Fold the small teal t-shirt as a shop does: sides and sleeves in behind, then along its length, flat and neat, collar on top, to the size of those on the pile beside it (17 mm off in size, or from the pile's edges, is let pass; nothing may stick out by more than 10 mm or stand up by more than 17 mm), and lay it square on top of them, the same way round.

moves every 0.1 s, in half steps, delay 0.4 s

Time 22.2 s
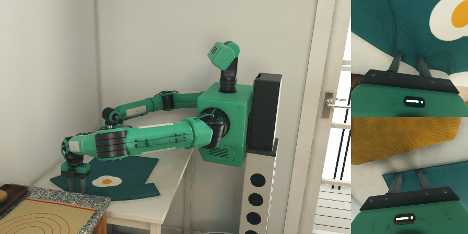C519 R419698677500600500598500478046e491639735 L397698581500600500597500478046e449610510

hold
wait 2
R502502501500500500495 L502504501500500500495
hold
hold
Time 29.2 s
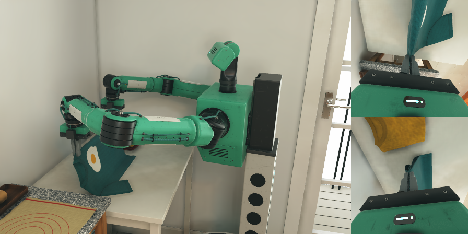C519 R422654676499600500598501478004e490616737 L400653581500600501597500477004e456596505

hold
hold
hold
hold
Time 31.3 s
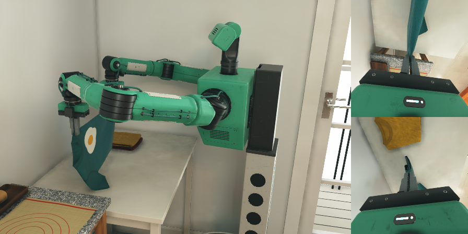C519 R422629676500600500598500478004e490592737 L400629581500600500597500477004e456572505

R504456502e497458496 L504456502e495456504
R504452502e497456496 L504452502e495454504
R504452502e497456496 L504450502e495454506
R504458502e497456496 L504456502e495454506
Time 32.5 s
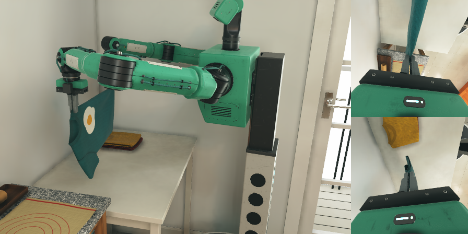C519 R422608676500600500598500478004e490570737 L400608581500600500597500477004e456550505

R503498504 L504496502
R505498507 L501496507 B500500502
R506498514500502500500 L499496515 B499501504
R506498519500504500500 L498496521499502502500 B498502506
R508496524500504500500 L498498526499504502500 B497503508
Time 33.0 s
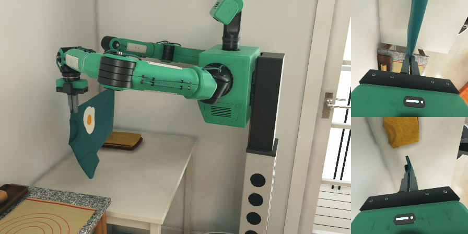C519 R422608676500600500598500478004e490570737 L400608581500600500597500477004e456550505

R510496530500504500500 L494498533500504500500 B497503511
R510496539500504500500 L493496541500506500500 B496504513
R510498543500506500500 L490496546500506500500 B496505515
R511498548500508500500 L489496553500506500500 B496505516
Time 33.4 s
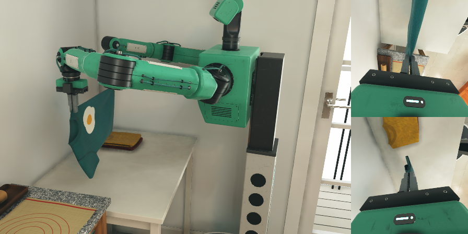C519 R422608677500600500597500478004e490570737 L400607581500600500597500478004e456549506

R512498551500508500500 L487496556499506502500e470486554 B495505518
R511498557500508500500 L486496563499508502500 B494506520
R514498561500508500500 L488496568502510501500 B494506521
R516496562500508500500 L485498569502510501500 B494506522
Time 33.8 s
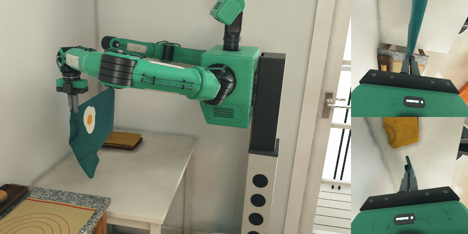C519 R422608676500600500597500478004e490570737 L400608581500600500597500478004e456548506

R514498565500508500500 L483498572500508500500 B493507523
R515498568500510500500 L484498575499508502500e466494570 B493508524
R517498567500510500500 L484496575501510503500 B493507524
R516498569500510500500 L484494575502510501500 B493507525
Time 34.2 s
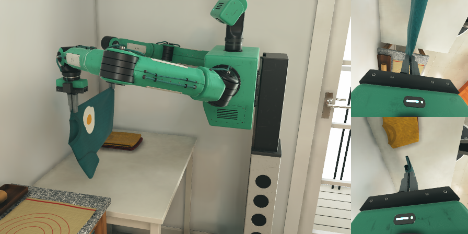C519 R422608676500600500597500478004e490571737 L400607581500600500597500477004e458547508

R516498571500510500500 L483496577500510500500 B493507524
R515498568500510500500 L482498576499510502500e467502578 B493508524
R516498566500510500500 L482500574499510502500e470502577 B493507524
R514498565500508500500 L483498572500508500500e474504574 B493507524
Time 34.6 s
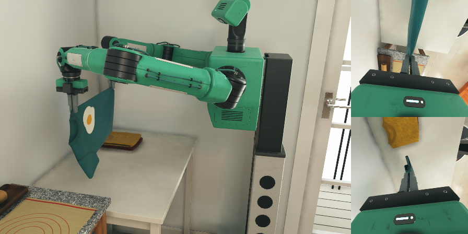C519 R422608676500600500597500478004e490572737 L400607581500600500597500478004e461546509

R514498561502508501500 L485498569500508500500e474508572 B494507523
R514498561502508501500 L484496566502508501500e475508570 B494507522
R512498556501508498500 L485498560502508501500 B494506520
R512496551500508500500 L487498556501508503500 B495505519
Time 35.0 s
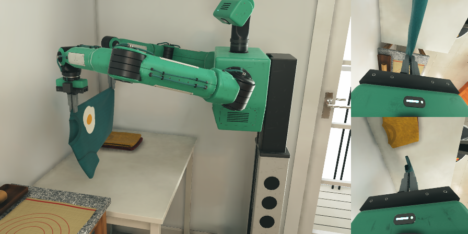C519 R422608676500600500597500477004e491572736 L400607581500600500597500477004e463546512

R512496547500508500500 L489496553499508502500 B495505518
R510498543500506500500 L489498548500506500500 B496505516
R508498538500506500500 L491498540500504500500 B496504514
R507496530 L494498533499504502500 B497503512
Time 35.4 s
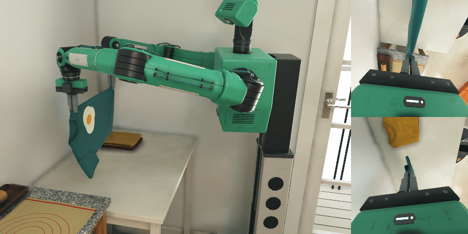C519 R422608676500600500598500478004e491572735 L400608581501600500598500478004e468547515

R506498523500504500500 L495498527499504502500 B497503510
R506498519 L498496521500504500500e493504532 B498503507
R505498512 L498498513e495500527 B498502505
R504496505 L499498506
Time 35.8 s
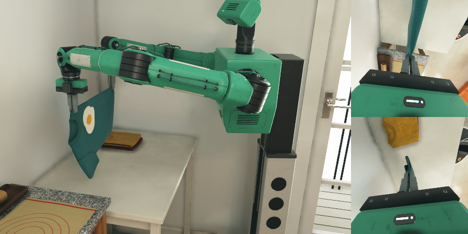C519 R422608676500600500598500478004e492573734 L400607580500600500598500478004e470548518

hold
hold
hold
hold
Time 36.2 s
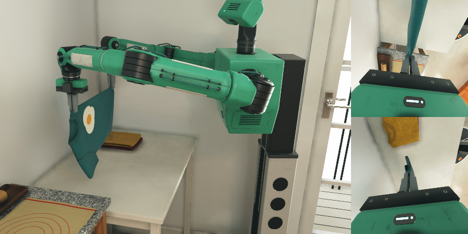C519 R422608676500600500598500478004e492573733 L400608580500600500598500478004e472548520

R504498497
hold
hold
hold
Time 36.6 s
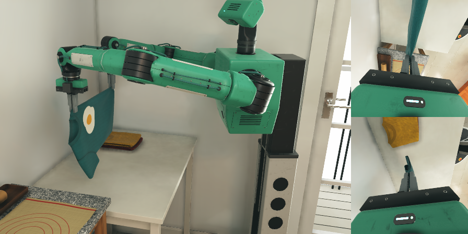C519 R422608676500600500598500478004e492573733 L400607581500600500598500478004e472548520

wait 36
R501496498500496500500 L516498495500496500500
R497496496500492500500 L530500490502492501500
R496496494502490501500 L539498486502490501500
R497498492502488501500 L542498483500488500500
